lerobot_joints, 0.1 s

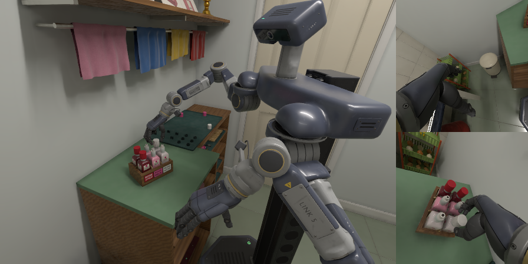R joints 70 101 -111 100 100 -31 -3, 497 -291 165, -1 0 -100, 89 46 -1, 40, tips 14 19 124, 23 74 126, 6 75 125, -10 41 59, -22 41 53. L joints 101 61 -55 144 78 -101 27, 293 293 264, 0 0 -100, -100 0 0, 96, tips 15 12 123, 21 -106 124, 4 -106 125, -13 -107 122, -28 -104 102. Torso joints 583. Base. Camera 343 619 678, -6 -89 -45, -100 5 4
{"right_j1.pos": 70.3, "right_j2.pos": 101.3, "right_j3.pos": -110.9, "right_j4.pos": 99.6, "right_j5.pos": 100.1, "right_j6.pos": -31.1, "right_j7.pos": -2.8, "right_grip.pos": 42, "right_thumb_x.pos": 14.5, "right_thumb_y.pos": 19.2, "right_thumb_z.pos": 124.5, "right_index_x.pos": 23.2, "right_index_y.pos": 74.1, "right_index_z.pos": 126.0, "right_middle_x.pos": 5.9, "right_middle_y.pos": 75.2, "right_middle_z.pos": 125.1, "right_ring_x.pos": -9.8, "right_ring_y.pos": 41.4, "right_ring_z.pos": 59.4, "right_little_x.pos": -22.1, "right_little_y.pos": 40.5, "right_little_z.pos": 53.3, "left_j1.pos": 101.0, "left_j2.pos": 61.5, "left_j3.pos": -55.3, "left_j4.pos": 144.1, "left_j5.pos": 77.7, "left_j6.pos": -101.2, "left_j7.pos": 27.3, "left_grip.pos": 100, "left_thumb_x.pos": 15.1, "left_thumb_y.pos": 12.0, "left_thumb_z.pos": 123.1, "left_index_x.pos": 21.1, "left_index_y.pos": -105.7, "left_index_z.pos": 124.2, "left_middle_x.pos": 4.0, "left_middle_y.pos": -106.2, "left_middle_z.pos": 125.3, "left_ring_x.pos": -12.5, "left_ring_y.pos": -106.9, "left_ring_z.pos": 121.5, "left_little_x.pos": -28.1, "left_little_y.pos": -104.4, "left_little_z.pos": 102.2, "t1.pos": 583.2, "forward.pos": 0.0, "left.pos": 0.0, "turn_left.pos": 0.0}

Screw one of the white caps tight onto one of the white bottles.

{"right_j1.pos": 70.5, "right_j2.pos": 100.5, "right_j3.pos": -110.1, "right_j4.pos": 99.0, "right_j5.pos": 101.3, "right_j6.pos": -32.2, "right_j7.pos": -5.6, "right_grip.pos": 42, "right_thumb_x.pos": 14.6, "right_thumb_y.pos": 19.5, "right_thumb_z.pos": 124.5, "right_index_x.pos": 23.2, "right_index_y.pos": 74.3, "right_index_z.pos": 125.9, "right_middle_x.pos": 5.8, "right_middle_y.pos": 74.5, "right_middle_z.pos": 125.0, "right_ring_x.pos": -9.8, "right_ring_y.pos": 40.6, "right_ring_z.pos": 65.2, "right_little_x.pos": -21.6, "right_little_y.pos": 39.4, "right_little_z.pos": 57.8, "left_j1.pos": 101.0, "left_j2.pos": 61.5, "left_j3.pos": -55.3, "left_j4.pos": 144.1, "left_j5.pos": 77.6, "left_j6.pos": -101.2, "left_j7.pos": 27.3, "left_grip.pos": 100, "left_thumb_x.pos": 15.1, "left_thumb_y.pos": 12.0, "left_thumb_z.pos": 123.1, "left_index_x.pos": 21.1, "left_index_y.pos": -105.7, "left_index_z.pos": 124.2, "left_middle_x.pos": 4.0, "left_middle_y.pos": -106.2, "left_middle_z.pos": 125.3, "left_ring_x.pos": -12.5, "left_ring_y.pos": -106.9, "left_ring_z.pos": 121.5, "left_little_x.pos": -28.1, "left_little_y.pos": -104.4, "left_little_z.pos": 102.2, "t1.pos": 583.2, "forward.pos": 0.0, "left.pos": 0.0, "turn_left.pos": 0.0}
